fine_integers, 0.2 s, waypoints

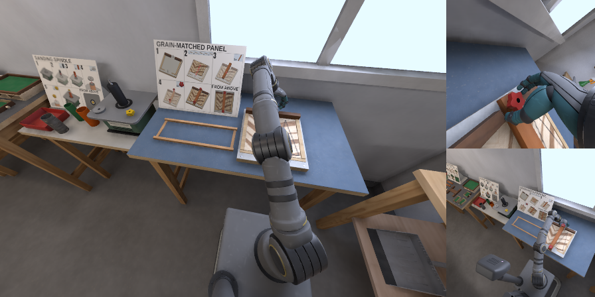R 614 45 931, 0 -1 -100, 34 -94 0, 51, tips 12 7 104, 20 71 105, 6 71 105. Base. Camera 12 173 1371, 58 11 -80, 18 -98 0
61354,4494,93058,30911,5357,-84,5078,1214,738,10428,1981,7073,10530,556,7080,10521,0,0,0

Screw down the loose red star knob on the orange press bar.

61398,4495,93137,30339,8105,-86,5059,1242,750,10431,1963,7097,10521,555,7047,10515,12,28,3
